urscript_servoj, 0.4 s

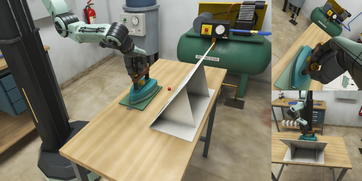R joints 30 29 68 37 -101 -93, 606 -162 983, 1 0 -100, 35 94 0, 27, tips 19 33 148, 31 79 150, 8 79 149, -13 48 80. Torso joints 828. Base. Camera 810 -1003 1433, -20 82 -54, 98 20 -7
servoj([0.5156, 0.5067, 1.1929, 0.6539, -1.7605, -1.6306])
rq_move(194)
set_thumb([0.019, 0.033, 0.148])
set_index([0.031, 0.079, 0.150])
set_middle([0.008, 0.079, 0.149])
set_ring([-0.013, 0.048, 0.080])
set_torso([0.828])
set_base([0.000, 0.000, 0.0000])

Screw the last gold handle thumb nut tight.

servoj([0.4502, 0.7200, 0.8158, 0.5245, -1.9298, -2.1658])
rq_move(214)
set_thumb([0.019, 0.037, 0.148])
set_index([0.031, 0.073, 0.150])
set_middle([0.009, 0.075, 0.150])
set_ring([-0.013, 0.048, 0.079])
